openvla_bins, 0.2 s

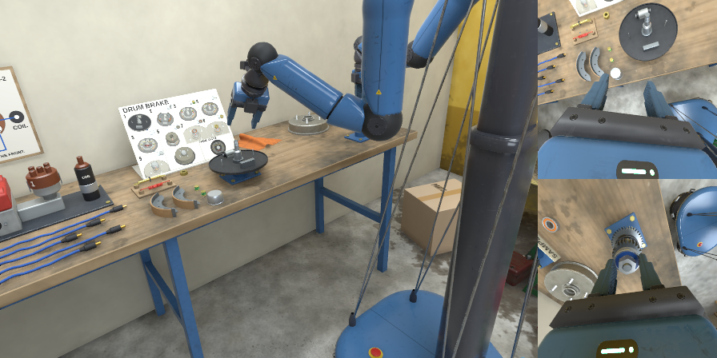R 404 -348 1575, 8 90 42, 33 38 -87, 40. L -79 -170 1058, -29 57 77, 95 9 29, 62. Base. Camera 569, -8 -90 -43

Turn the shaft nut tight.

128 128 128 122 55 94 109 128 128 128 128 128 128 168 128 128 128
